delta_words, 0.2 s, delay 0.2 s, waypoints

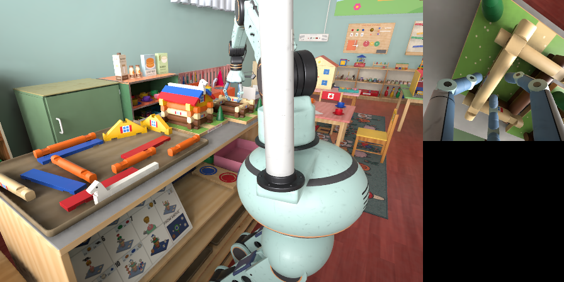R 131 294 1267, 3 100 5, -57 6 -82, 47, tips 0 -31 147, 27 16 147, -27 16 146. Base. Camera 1197, 0 40 92, 100 -1 0

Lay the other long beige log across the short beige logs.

R left 10 up 110 near 20 tipaway 0 close 1t500500500i500500500m501500500 B500500500
